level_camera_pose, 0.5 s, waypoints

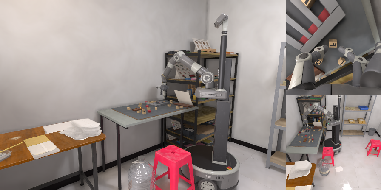R 278 414 2240, 0 100 6, 5 -6 100, 32, tips 0 -29 176, 30 124 157, 0 27 178, -30 124 157. Base. Camera 491, 0 17 99, 100 1 0
R570604810500600506505494600032t500500500i500500500m500500500r500500500 B500500500

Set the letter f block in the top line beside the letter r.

R570609810500600506505494600040t500496500m500504500
